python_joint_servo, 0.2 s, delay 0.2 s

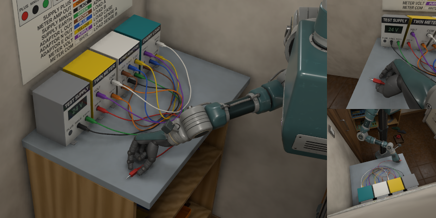R joints -8 35 -31 112 -5 -46 91, 443 -112 15, 25 50 -83, 88 -47 -2, 8, tips 15 30 124, 15 63 126, 6 44 74, -10 40 66, -21 39 60. Torso joints 860. Base. Camera 216 921 1104, 12 -76 -63, -98 -20 6
arm.servo_j([-0.136, 0.616, -0.541, 1.947, -0.082, -0.795, 1.583])
arm.gripper.move(0.008)
arm.move_thumb(0.015, 0.030, 0.124)
arm.move_index(0.015, 0.063, 0.126)
arm.move_middle(0.006, 0.044, 0.074)
arm.move_ring(-0.010, 0.040, 0.066)
arm.move_little(-0.021, 0.039, 0.060)
torso.move(0.860)
base.move(0.000, 0.000, 0.000)

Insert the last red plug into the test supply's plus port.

arm.servo_j([-0.136, 0.615, -0.541, 1.946, -0.082, -0.795, 1.583])
arm.gripper.move(0.000)
arm.move_thumb(0.015, 0.035, 0.124)
arm.move_index(0.016, 0.055, 0.126)
